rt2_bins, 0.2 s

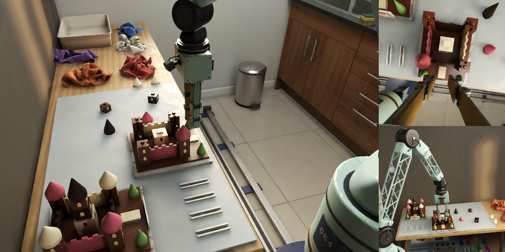R 417 -428 907, 0 0 -100, 0 -100 0, 40. Base. Camera 646 323 1454, -23 -77 -60, -96 28 0

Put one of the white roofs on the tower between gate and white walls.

0 128 128 128 128 128 128 197 128 120 128
